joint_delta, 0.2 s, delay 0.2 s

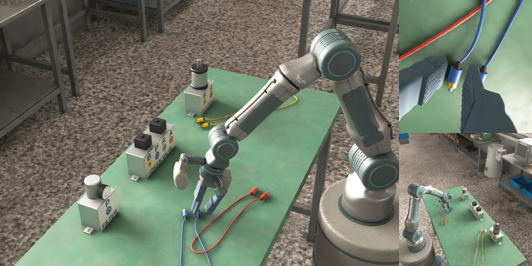R joints -42 19 117 -1 26 93, 426 359 37, 23 20 -95, 72 62 30, 23. Torso joints 21. Base. Camera -301 1374 1180, 47 -67 -57, -82 -57 -1

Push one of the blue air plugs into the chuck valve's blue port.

R500526506499464502492 B500500500
